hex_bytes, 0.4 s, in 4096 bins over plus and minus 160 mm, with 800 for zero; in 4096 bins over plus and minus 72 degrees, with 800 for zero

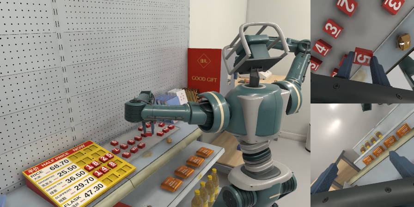R 522 299 1431, 0 100 0, -93 0 -38, 110. L -56 563 1252, 3 100 0, 98 -3 -21, 35. Base. Camera 1561, -1 30 95, 100 4 0

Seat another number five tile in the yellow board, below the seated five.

8008008008008008000004C47027477A283437AC67800800800
